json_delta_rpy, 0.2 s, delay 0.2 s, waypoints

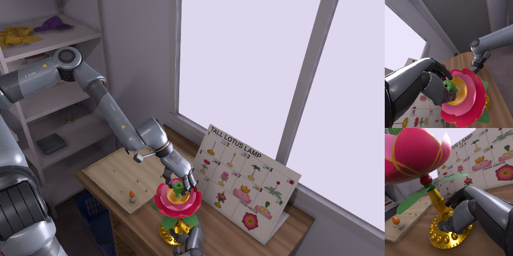R 514 -220 43, -3 91 -41, 97 12 19, 48, tips 21 17 124, 26 77 124, 6 86 125, -13 41 61. L 512 -203 243, 0 1 -100, -46 89 1, 32, tips 16 -24 123, 26 -73 125, 6 -74 124, -13 -41 58. Base. Camera 66 -761 1034, 53 60 -60, 77 -64 5

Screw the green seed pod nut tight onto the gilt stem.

{"right": {"position": {"x": -1.1, "y": -1.2, "z": -11.4}, "rotation": {"roll": -1.1, "pitch": 1.3, "yaw": -0.1}, "grip": 0.34, "thumb": {"thumb_x": -4.7, "thumb_y": 3.4, "thumb_z": -0.5}, "index": {"index_x": 0.2, "index_y": -0.2, "index_z": 0.0}, "middle": {"middle_x": 0.0, "middle_y": -8.3, "middle_z": -0.6}, "ring": {"ring_x": 0.1, "ring_y": 0.0, "ring_z": -0.1}}, "left": {"position": {"x": 3.1, "y": -2.5, "z": 0.0}, "rotation": {"roll": -0.4, "pitch": 0.1, "yaw": 42.3}, "grip": 0.36, "thumb": {"thumb_x": 1.0, "thumb_y": 2.9, "thumb_z": -0.5}, "index": {"index_x": -0.3, "index_y": 0.4, "index_z": 0.0}, "middle": {"middle_x": 0.0, "middle_y": 1.3, "middle_z": 0.0}, "ring": {"ring_x": 0.0, "ring_y": 0.0, "ring_z": 3.0}}, "base": {"forward": -0.2, "left": 0.0, "turn_left": 0.0}}
